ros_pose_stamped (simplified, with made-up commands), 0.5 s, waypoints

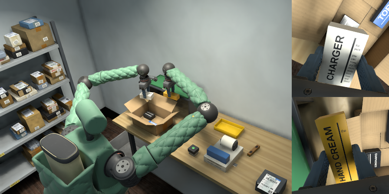R 795 -1 224, 1 0 -100, -100 -3 -1, 39. L 709 167 214, 0 0 -100, -97 -25 0, 54. Base. Camera -504 -1059 1305, 59 60 -54, 65 -75 -12
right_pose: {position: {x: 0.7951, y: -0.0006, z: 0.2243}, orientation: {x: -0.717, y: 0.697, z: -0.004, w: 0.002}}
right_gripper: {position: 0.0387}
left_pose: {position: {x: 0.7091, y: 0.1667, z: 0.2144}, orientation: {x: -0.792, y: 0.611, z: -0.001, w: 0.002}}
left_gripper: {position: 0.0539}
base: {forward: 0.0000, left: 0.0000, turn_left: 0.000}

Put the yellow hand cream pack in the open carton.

right_pose: {position: {x: 0.7004, y: 0.0387, z: 0.1861}, orientation: {x: -0.688, y: 0.726, z: 0.001, w: -0.001}}
right_gripper: {position: 0.0332}
left_pose: {position: {x: 0.6306, y: 0.1580, z: 0.1845}, orientation: {x: -0.691, y: 0.723, z: -0.002, w: -0.001}}
left_gripper: {position: 0.0477}
base: {forward: 0.0000, left: -0.0001, turn_left: 0.000}
